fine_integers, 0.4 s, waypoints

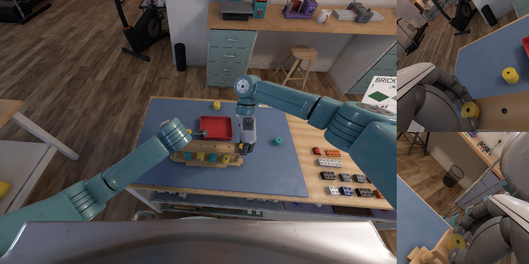R 396 -167 160, 0 0 -100, -100 2 0, 19, tips 14 29 124, 24 64 125, 6 63 124. L 417 97 161, 0 0 -100, -88 -47 0, 20, tips 14 -28 124, 24 -63 125, 6 -62 124. Base. Head 0 56. Camera 101 1 693, 56 0 -83, 0 -100 0
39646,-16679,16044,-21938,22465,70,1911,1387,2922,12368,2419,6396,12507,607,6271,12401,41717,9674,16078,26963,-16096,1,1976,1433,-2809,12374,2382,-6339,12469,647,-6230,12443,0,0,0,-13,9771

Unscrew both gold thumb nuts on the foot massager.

39545,-16778,16045,-22615,21785,70,2493,1371,2726,12393,2424,6731,12511,636,6684,12417,41617,9474,16078,27508,-15146,1,2556,1423,-2378,12386,2387,-6663,12482,648,-6428,12460,-7,-2,-2,-26,9774
